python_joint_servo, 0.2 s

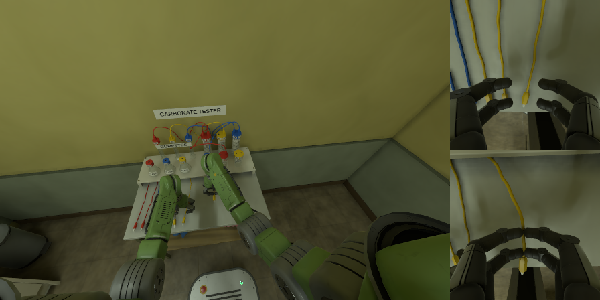R joints -24 14 24 65 134 129 -112, 520 -6 79, 0 0 -100, 0 -100 0, 0, tips 19 -10 132, 18 6 132, -18 6 132, -18 -10 132. L joints -4 -28 79 36 147 105 -120, 455 169 40, -1 0 -100, -2 -100 0, 39, tips 18 27 131, 18 -27 131, -18 -27 131, -18 27 130. Torso joints 747. Base. Camera 113 -10 834, 68 -9 -73, -13 -99 0
right.servo_j([-0.411, 0.236, 0.425, 1.132, 2.339, 2.243, -1.960])
right.gripper.move(0.000)
right.move_thumb(0.019, -0.010, 0.132)
right.move_index(0.018, 0.006, 0.132)
right.move_middle(-0.018, 0.006, 0.132)
right.move_ring(-0.018, -0.010, 0.132)
left.servo_j([-0.078, -0.495, 1.377, 0.630, 2.564, 1.834, -2.088])
left.gripper.move(0.039)
left.move_thumb(0.018, 0.027, 0.131)
left.move_index(0.018, -0.027, 0.131)
left.move_middle(-0.018, -0.027, 0.131)
left.move_ring(-0.018, 0.027, 0.130)
torso.move(0.747)
base.move(0.000, 0.000, 0.000)

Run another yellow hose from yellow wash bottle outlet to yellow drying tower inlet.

right.servo_j([-0.408, 0.234, 0.425, 1.134, 2.340, 2.241, -1.961])
right.move_thumb(0.019, -0.002, 0.127)
right.move_index(0.018, -0.005, 0.125)
right.move_middle(-0.018, -0.005, 0.126)
right.move_ring(-0.018, 0.001, 0.126)
left.servo_j([-0.080, -0.496, 1.378, 0.631, 2.563, 1.835, -2.087])
left.move_index(0.018, -0.028, 0.131)
